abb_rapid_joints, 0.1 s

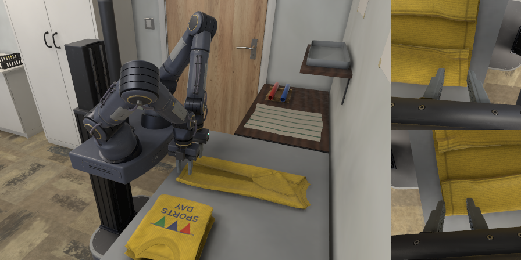R joints 9 47 38 131 -73 48 -4, 307 -85 41, 0 0 -100, 100 6 0, 35. L joints -26 43 7 128 -49 30 -7, 299 37 42, 0 0 -100, -100 -6 0, 37. Torso joints 479. Base. Camera 685 -854 693, -35 80 -48, 92 39 -1
T_ROB_R: MoveAbsJ [9.0,47.0,38.0,130.7,-72.8,48.4,-4.0], vmax, fine, tool0;
T_ROB_R: g_MoveTo 34.6;
T_ROB_L: MoveAbsJ [-26.4,43.1,7.2,127.6,-49.1,29.7,-7.3], vmax, fine, tool0;
T_ROB_L: g_MoveTo 36.7;
Set_torso [478.5];
Set_base [0.0,0.0,0.0];

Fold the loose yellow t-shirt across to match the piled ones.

T_ROB_R: MoveAbsJ [8.9,47.2,37.9,130.6,-72.9,48.4,-3.8], vmax, fine, tool0;
T_ROB_L: MoveAbsJ [-26.5,43.4,7.0,127.4,-49.2,29.5,-7.2], vmax, fine, tool0;
